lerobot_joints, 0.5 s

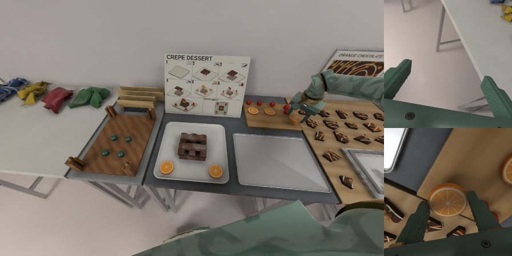R joints 96 69 -120 62 -105 69 -140, 456 -641 64, 8 -18 -98, 91 42 -1, 56. L joints 118 129 -74 127 101 -101 -119, 240 641 372, 58 50 -65, 65 -76 -1, 102. Torso joints 376. Base. Head -15 50. Camera 127 -20 549, 62 -17 -77, -26 -97 0
{"right_j1.pos": 96.2, "right_j2.pos": 69.2, "right_j3.pos": -120.3, "right_j4.pos": 61.6, "right_j5.pos": -104.6, "right_j6.pos": 69.1, "right_j7.pos": -140.1, "right_grip.pos": 51, "left_j1.pos": 117.8, "left_j2.pos": 129.2, "left_j3.pos": -74.1, "left_j4.pos": 126.5, "left_j5.pos": 101.1, "left_j6.pos": -100.6, "left_j7.pos": -118.6, "left_grip.pos": 93, "t1.pos": 376.5, "forward.pos": 0.0, "left.pos": 0.0, "turn_left.pos": 0.0, "pan.pos": -15.0, "tilt.pos": 50.0}

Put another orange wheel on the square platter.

{"right_j1.pos": 96.9, "right_j2.pos": 69.5, "right_j3.pos": -120.3, "right_j4.pos": 61.8, "right_j5.pos": -105.0, "right_j6.pos": 70.0, "right_j7.pos": -140.4, "right_grip.pos": 50, "left_j1.pos": 117.8, "left_j2.pos": 129.2, "left_j3.pos": -74.1, "left_j4.pos": 126.5, "left_j5.pos": 101.2, "left_j6.pos": -100.6, "left_j7.pos": -118.7, "left_grip.pos": 93, "t1.pos": 376.4, "forward.pos": 0.0, "left.pos": 0.0, "turn_left.pos": 0.0, "pan.pos": -15.0, "tilt.pos": 50.0}
